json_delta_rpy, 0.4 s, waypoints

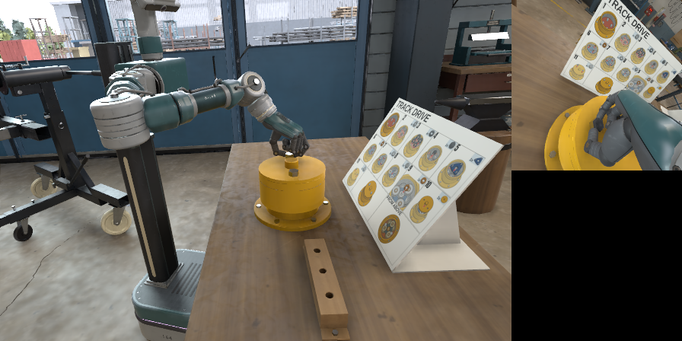R 542 -173 134, -1 0 -100, 100 7 -1, 7, tips 21 31 107, 18 64 108, 6 44 66, -10 40 59, -21 39 54. Base. Camera 687 -963 453, -27 87 -40, 96 27 -6

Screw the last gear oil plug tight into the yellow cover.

{"arm": {"position": {"x": -0.5, "y": 1.6, "z": -1.7}, "rotation": {"roll": -0.6, "pitch": -0.7, "yaw": -45.9}, "grip": 0.00, "thumb": {"thumb_x": -1.0, "thumb_y": 14.6, "thumb_z": -7.4}, "index": {"index_x": 2.4, "index_y": -15.5, "index_z": -8.0}, "middle": {"middle_x": 0.0, "middle_y": 0.6, "middle_z": -1.5}, "ring": {"ring_x": 0.1, "ring_y": 0.6, "ring_z": -1.2}, "little": {"little_x": 0.5, "little_y": -0.1, "little_z": -0.1}}, "base": {"forward": 0.0, "left": -0.1, "turn_left": 0.0}}
